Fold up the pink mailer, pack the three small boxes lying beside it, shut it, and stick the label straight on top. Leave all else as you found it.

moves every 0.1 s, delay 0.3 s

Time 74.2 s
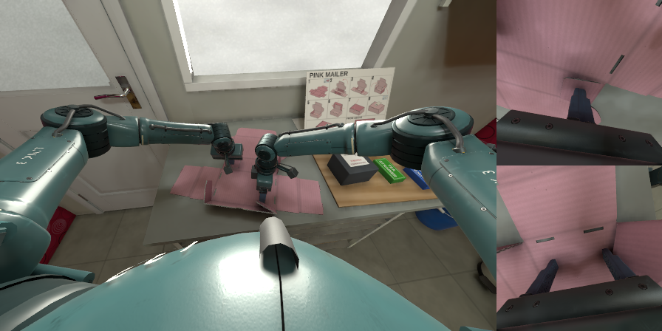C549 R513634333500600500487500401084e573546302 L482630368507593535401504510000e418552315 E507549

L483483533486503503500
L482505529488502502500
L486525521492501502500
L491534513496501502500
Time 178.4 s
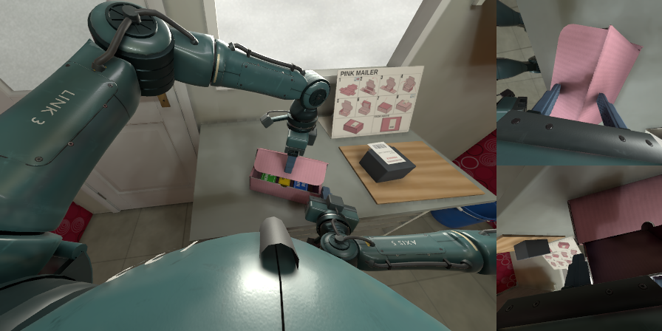C549 R559609318529536589405499531000e616572264 L531596335499600499526501596069e463519314 E507549

R500509500
R500511499
R500512498
hold
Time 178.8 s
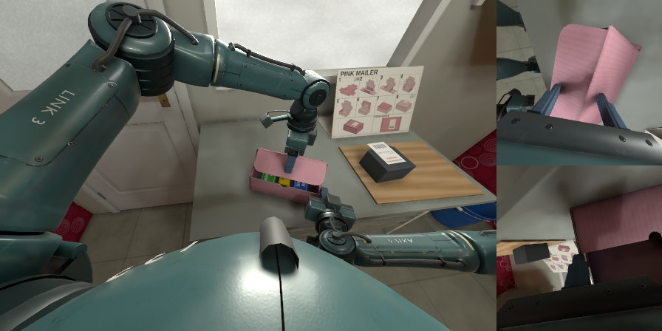C549 R559613320528536589405500530000e616573263 L531596335500600499526501596069e463519314 E507549

hold
L500504501506500499494
L500507501513500497500
L500508501515500496500
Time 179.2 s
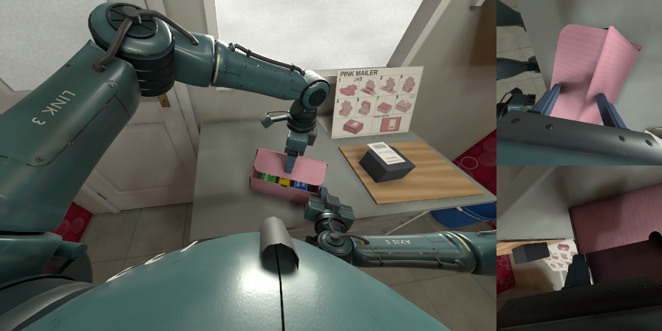C549 R559613321528534590405499531000e616574263 L531596335500600499526501596069e463519314 E507549

L500507501514500496491e501483494
L501506503513500496500e503485494
L501505503512500497500e504489495
L501504505511500497500e505489494
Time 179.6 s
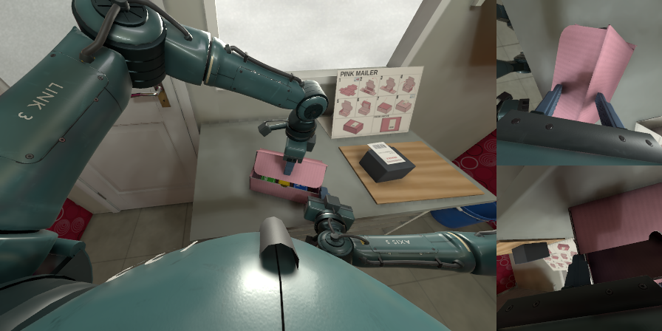C549 R559613321529534590405499531000e616574263 L531598335504599514526485595063e462515314 E507549

L501504505511500497490e507491494
L501505505512500497500
L500505504513500497500e507498497
L501505504513500497500e504504501
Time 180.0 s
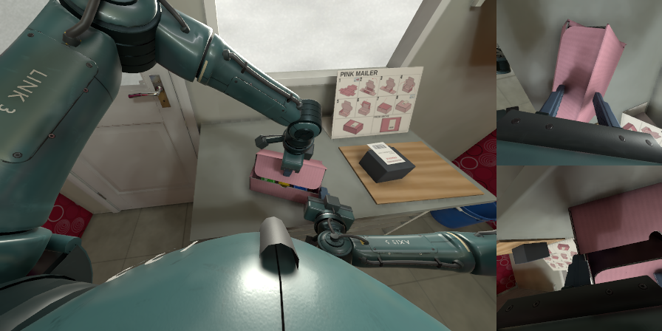C549 R559613321529534590405499531000e616574263 L531600335509594532525466591054e463509311 E507549

L501506504513499497500e503511504
L500510502514499497497e503517506
L500514499514500497509e504522507
L500514497509500497500e503521507
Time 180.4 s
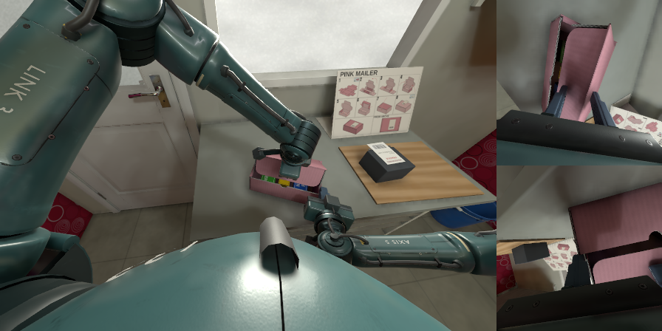C549 R559613321529534590405499531000e616574263 L531601336514586549523449583044e465508310 E507549

L500512497502500499500e499516506
L499509497495500502500
L500506498489500503500
L500504498487500504500
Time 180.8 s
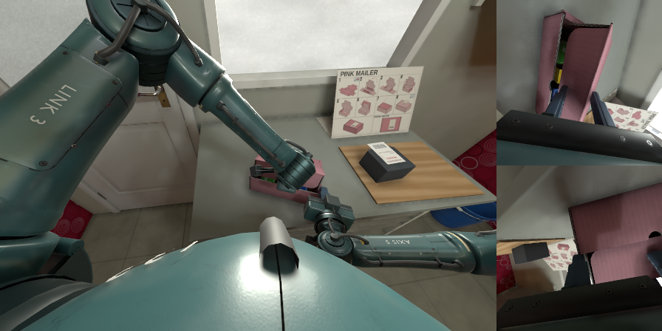C549 R559613321528534590405499531000e616574263 L531605335517575564520434572044e467515312 E507549

L500505498487500504516
L500506496487500503500
L499507495487499503500
L499507495487500504500
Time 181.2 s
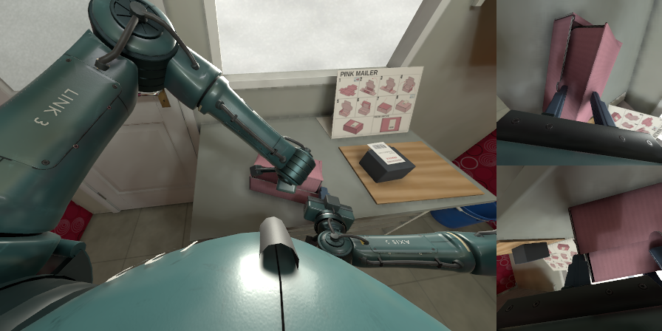C549 R559613321528534590405499531000e616574263 L530608333514583554522444580044e464517313 E507549

L498508494487500504500
L499512494488500503500
L499516495490500503500
L500516497494500502500e502511502
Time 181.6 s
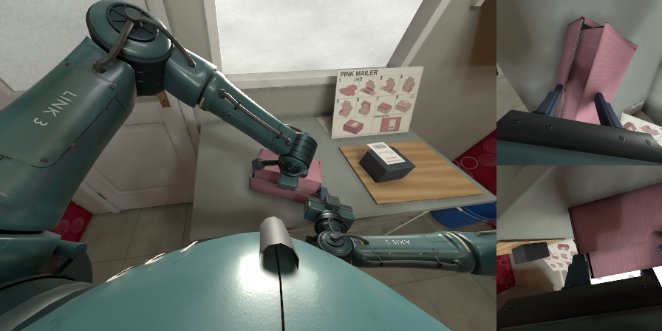C549 R559613321528534590405499531000e616574263 L530610331510592538524460589060e462519315 E507549

L500515499e505506500
L500514500499500500500
L500512500
L500508500
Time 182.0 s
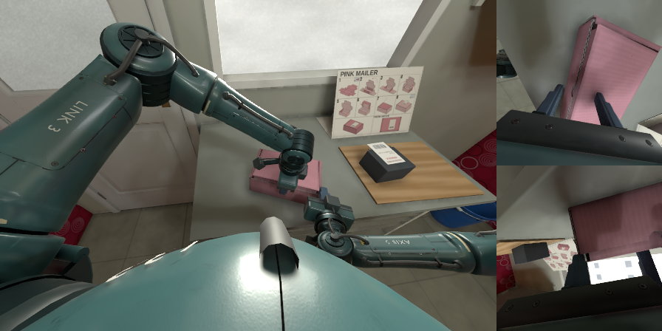C549 R559613321528534590405499531000e616574263 L529615329506596526525473593060e462524316 E507549

R501512498 L500507500
hold
hold
hold
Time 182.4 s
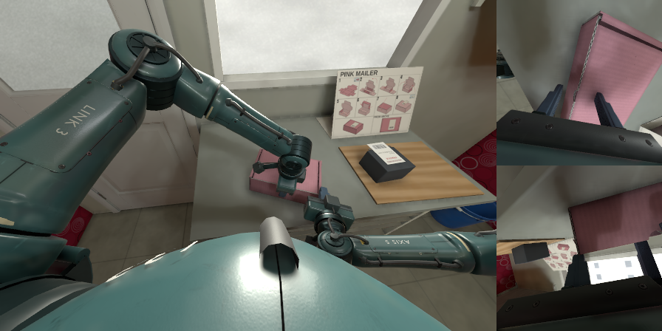C549 R559613321528534590405499531000e616574264 L530618329507596526525473593060e463526316 E507549

R501499496e502495501 L500496500
R503487495495501501540e505489502 L500484500
R507477498495505502540 L498468503
R510478500493509504540 L494460504
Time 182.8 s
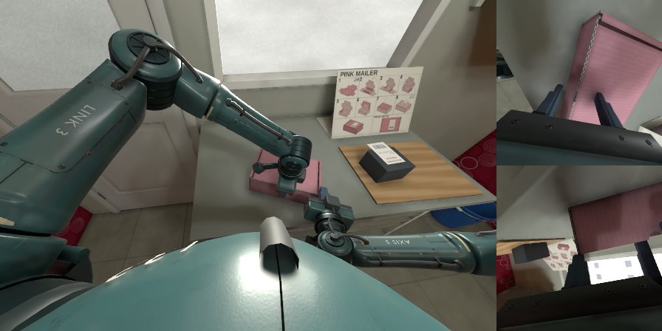C549 R559613321528535589405499530000e616574263 L529618329507596526525473593060e463525316 E507549

R512488503492512505540 L482467512
R513497506491514505540 L471480518e469485500
R512501507491514506540 L465492512
R513501506491514506540 L464502502
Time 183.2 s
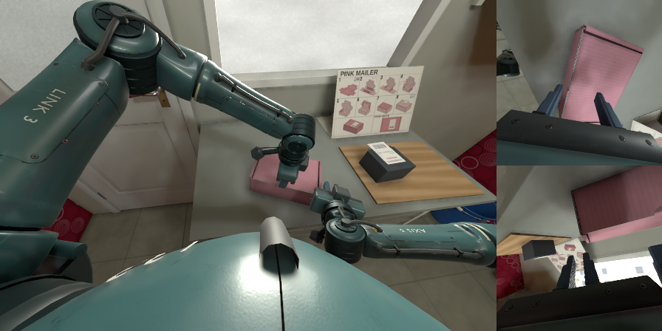C549 R563605319535544583408498539020e617570264 L527604330507597525525474593060e458519315 E507549

R513501505490514505533 L472508495
R513501505490514505500 L484510491
R513501505491514506500 L493507493
R513500505491514506500
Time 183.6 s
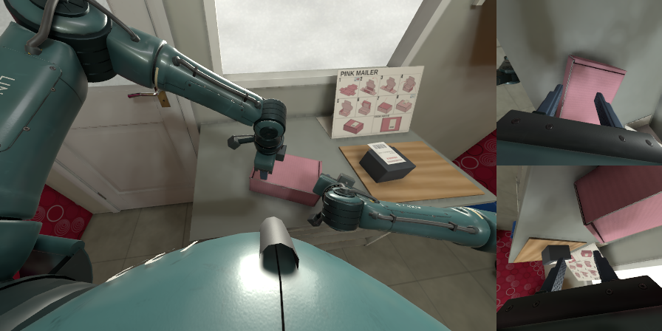C549 R568605322546558567419498558056e616569266 L512602333507597525525474593060e444514315 E507549

R512500505491514505500 L500501500
R511500505491514505500e496496508
R511500504491514506500e497493508
R511500504491514506500e498489509
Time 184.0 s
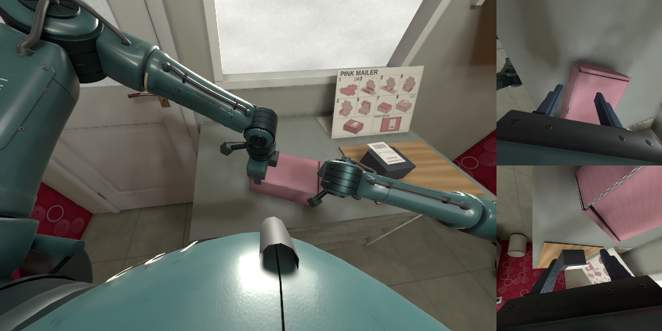C549 R574605324553571546433501574075e614569269 L509604331507597525525474593060e440515315 E507549

R511500505491514505500e498486510
R511499505491514505500e498485510
R511499504491514506500e498488508
R510499504491514506500e498489507
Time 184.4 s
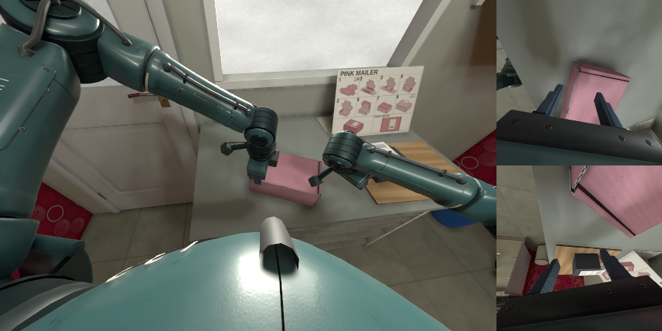C549 R579605326554581524451508587075e613566272 L509604331507597525525474593060e441515315 E507549

R510499504491513506500e497488508
R510499505491513506500e497488508
R509499505491514506500e495490509
R508498504491513505500e495490508 L500500500
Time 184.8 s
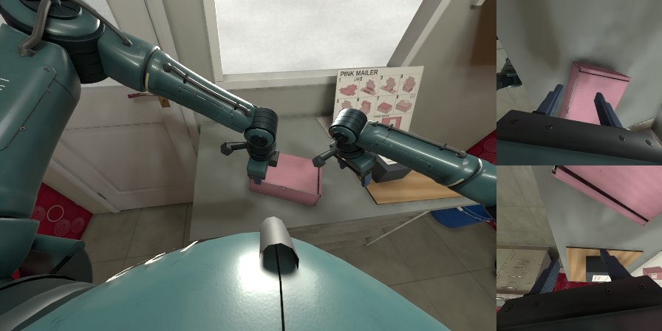C549 R583605328549587501469517594075e612560276 L509604331507597525525474593060e441515315 E507549

R507498503493510504500e496492506
R505499503496507503500e497494505
R503500502498504501500
hold
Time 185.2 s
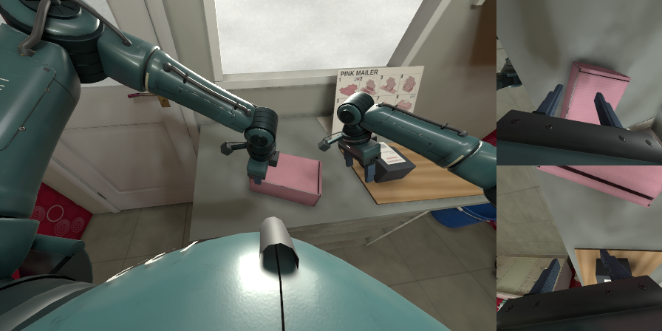C549 R587604330540589479486528595075e610555280 L509604331507597525525474593060e441515315 E507549

R500500500500500500500
hold
hold
hold
R500501500
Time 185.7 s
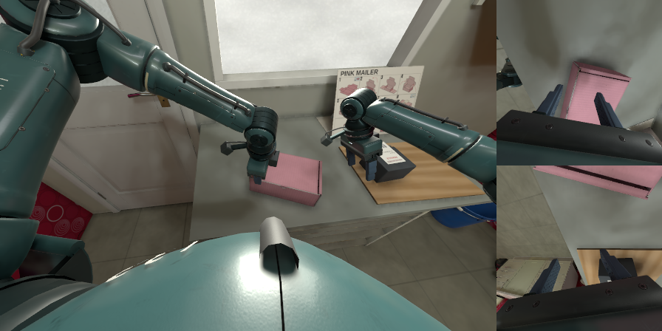C549 R588603331537589475491531595075e609553281 L509604331507597525525474593060e441515315 E507549

hold
R500501500
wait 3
B501498501
B505493504
B510485508
B515478511
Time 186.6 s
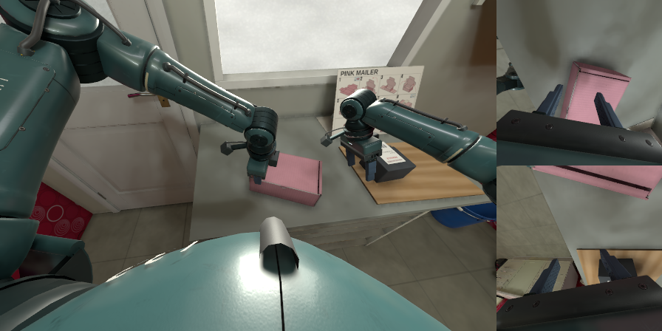C549 R588604331537589475491531595075e609554281 L509604331507597525525474593060e441515315 E507549

B519473513
B521470515
B521469516
B519471515
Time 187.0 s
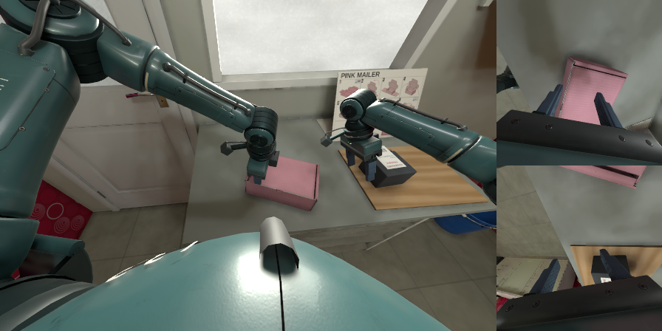C549 R588604331537589475491531595075e608554280 L509604331507597525525474593060e439515315 E507549

B516476512
B512482509
B508489506
hold
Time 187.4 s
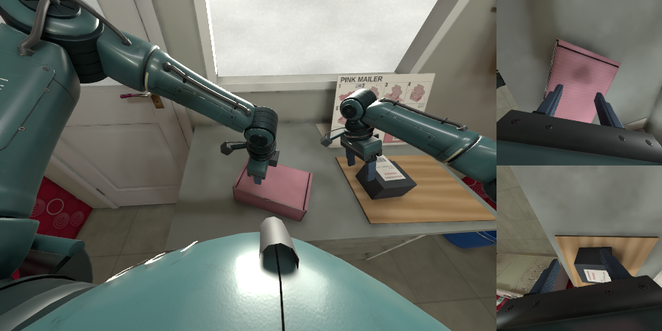C549 R588604331537589475491531595075e608554280 L509604331507597525525474593060e439515315 E507549

hold
hold
hold
R501501500
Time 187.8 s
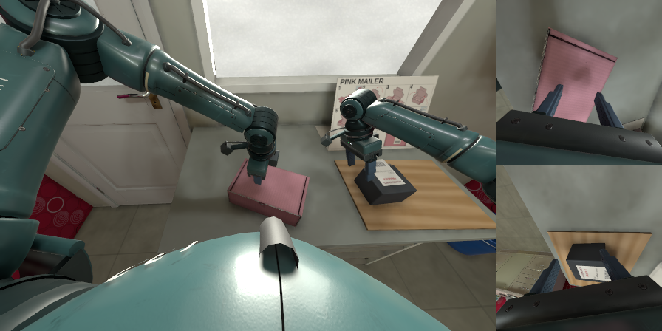C549 R588604330537589475491531595075e609554281 L509604331506597525525474593060e440515315 E507549

hold
hold
R509500508e498494504
R518500518e497486506
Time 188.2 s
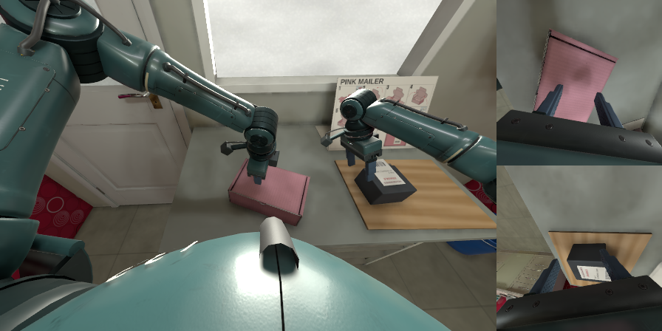C549 R588604330537589475491531595075e609554281 L509604331507597525525474593060e440515315 E507549

R526500526e493483510
R531499532e488485513
R533499534
R532499532
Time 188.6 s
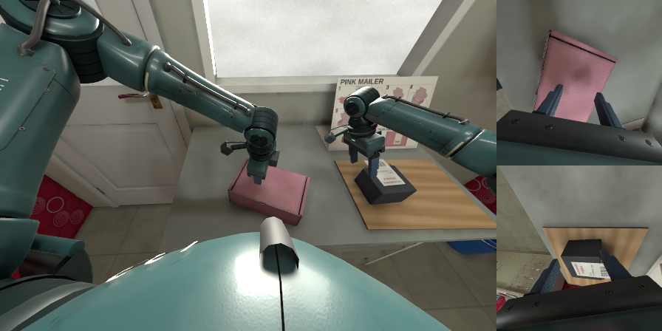C549 R594604336537589474491531595075e609551282 L509604331507597525525474593060e440515315 E507549

R526500526
R518500519
R510500510
hold
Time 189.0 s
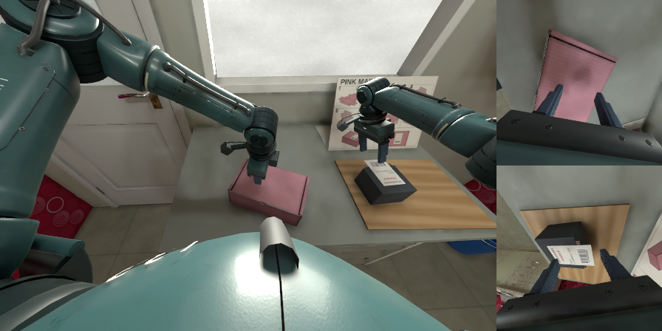C549 R608604349537589474491531595075e601547289 L509604331507597525525474593060e441515315 E507549

hold
hold
hold
hold
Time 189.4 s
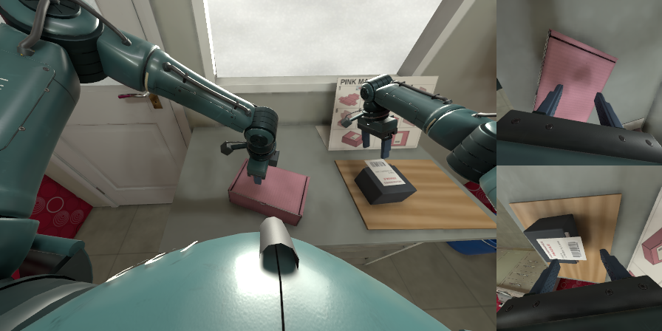C549 R611604353537589475491531595075e596547292 L509604331507597525525474593060e441515315 E507549

hold
R499499500
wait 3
R505505492500499500500
R510510484
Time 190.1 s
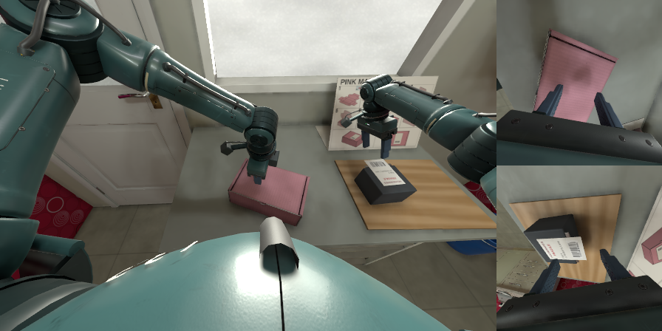C549 R611603353537589475491531595075e596547292 L509604331507597525525474593060e441515315 E507549

R512514482
R510516484
R506517489
R502516494
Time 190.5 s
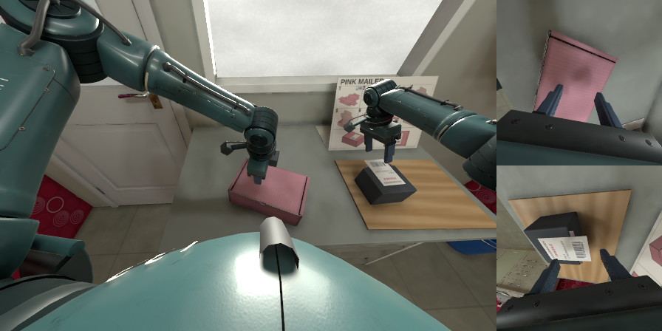C549 R614606349537589475490531595075e601548289 L509604331507597525525474593060e440515315 E507549

R501509494
R501501493
R500495494
R500492496
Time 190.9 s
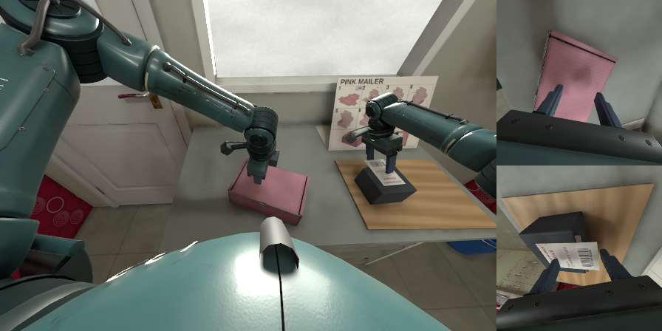C549 R616613344537589475490531595075e606551285 L509604331507597525525474593060e440515315 E507549

R500491495
R500490494498500500492
R500492498499500500500
R500495504500500500483e497495504
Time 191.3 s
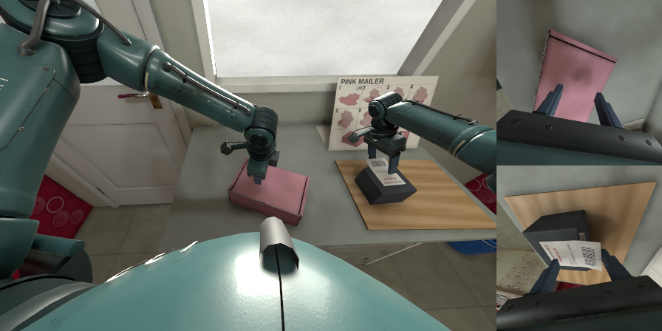C549 R616611343537590476490530595076e608550282 L509604331507597525525474593060e441515315 E507549

R500498505e496496504
R499498504500500500481e496497505
R499498503
R500498503500500500481
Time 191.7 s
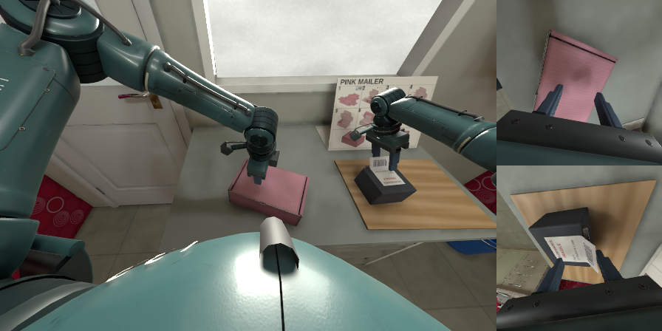C549 R616608343537589475490531595055e609549282 L509604331507597525525474593060e441515315 E507549

R500499502
R500499502500500500481
R500499502
hold
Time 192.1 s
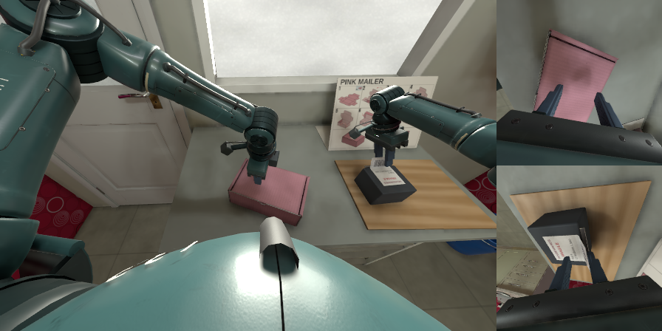C549 R616607344537589475490531595027e608548284 L509604331507597525525474593060e441515315 E507549

R500500501
R500500501500500500488
hold
hold
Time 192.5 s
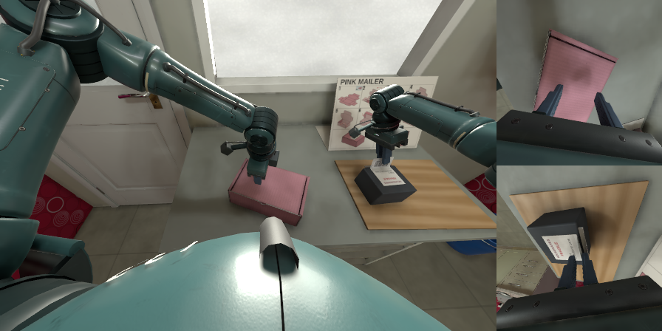C549 R616607345537589475490531595012e607548284 L509604331507597525525474593060e441515315 E507549

hold
hold
hold
R499491503 L490499509498500500460
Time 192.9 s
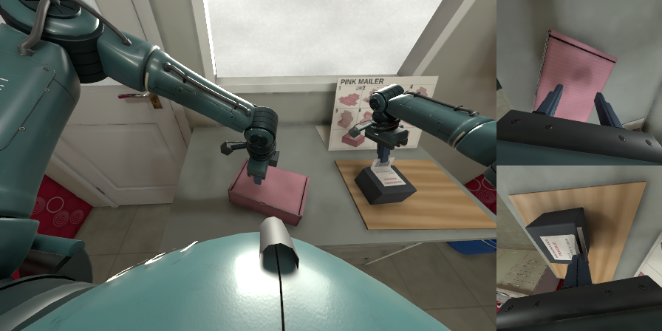C549 R616607345537589475489530595000e607548285 L509604331507597525525474593060e441515315 E507549

R499480507 L480497519497499501460
R498468510 L471496529496498501460
R499461506 L466495534494498501460
R496457499500497498500 L463494536494499501461
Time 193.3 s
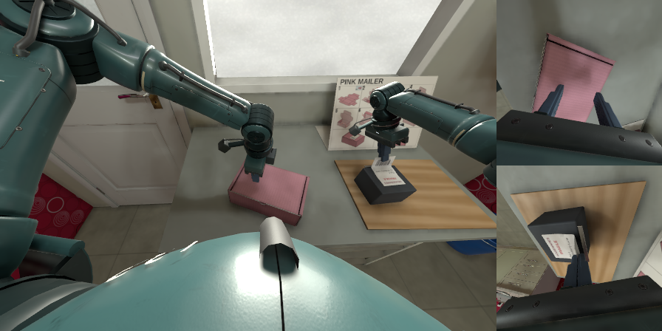C549 R616604346537589475489531595000e606547285 L506604334506597523525476594053e438515315 E507549

R492460495500494496500 L463494536494499502500e479506497
R487476496499489494500e505485495 L463494536494498502500e484505497
R483493498499486492500e502487498 L463494536494498501500e487507498
R480501500499484491500e500489500 L464495536494498501500e492510500
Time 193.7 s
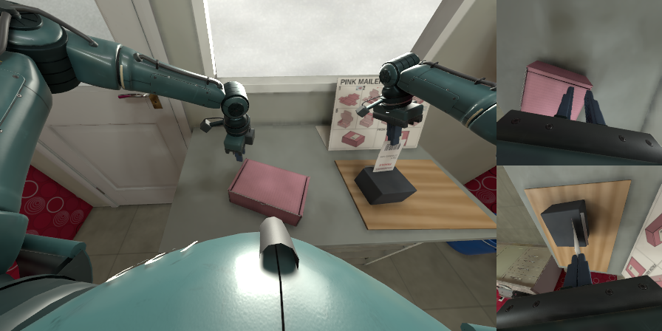C549 R615587347540589477487531594000e605540286 L491602349504599515523484596017e427518314 E507549

R479501501499484491500e497488501 L465495535495499502500e498510502
R479501501499484492500e496490502 L472495528496499501500e501507502
R479501501499484492500e496493502 L481496519497499501500
R479500501499484491500e493490504 L490498510
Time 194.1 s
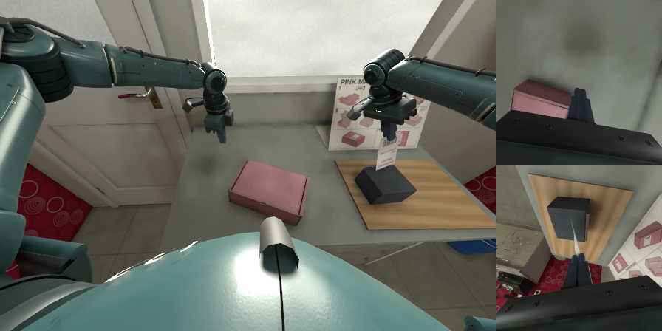C549 R607583347555582486471535589000e607534285 L475599365502600506520494598000e421522314 E507549

R479500501499484491500e492488504
R479500501500484492500
R479500501500484492500 L500500500
R478501502499484491500
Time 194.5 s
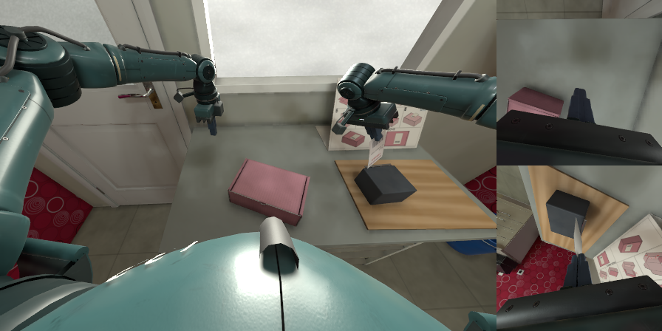C549 R597583347567574500455541579000e604530286 L467598372501600502520498598000e422524315 E507549

R477500502499484491500
R477500501499484491500
R478500501500484491500
R478500502500484491500
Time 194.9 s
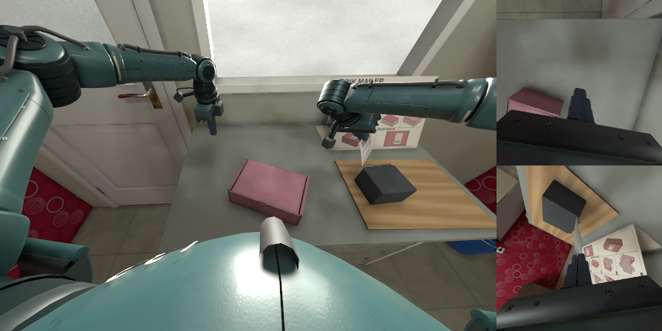C549 R588583348574564518443548566000e601528289 L467598372500600502520498598000e422524315 E507549

R477500502499485491500e488493506
R476500502499484492500
R476500502500484492500
R477501501499484491500
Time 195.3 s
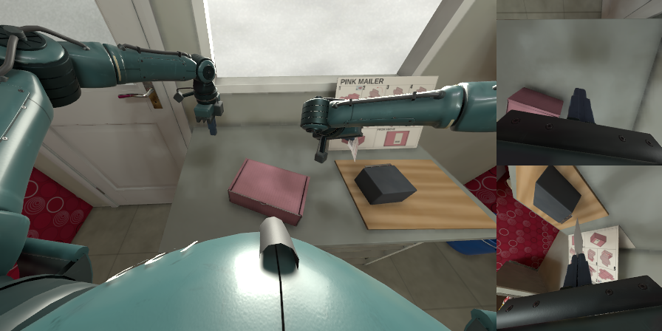C549 R578584348576554536435557550000e597527291 L467598372500600502520498598000e422524315 E507549

R476501501499484491500
R475500501500484491500
R475500501500484491500
R476500502499484491500e485494505
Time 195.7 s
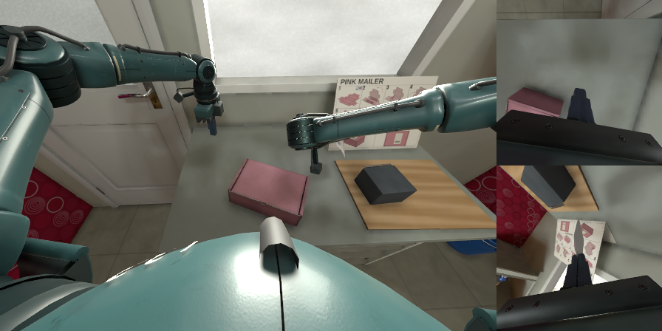C549 R567584349572545554433567533000e591525294 L467598372500600502520498598000e422524315 E507549

R476500501499484491500
R475500501500484492500e489501504
R474501501499484492500
R474501501499484491500
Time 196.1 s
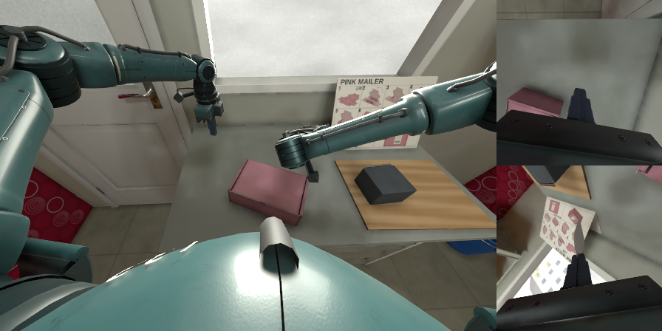C549 R556584350562536570437576517000e585524297 L467598372500600502520498598000e422524315 E507549

R474501500500484491500
R474501500500484491500
R475501500499484491500e487493502
R474501500499484492500e486491501
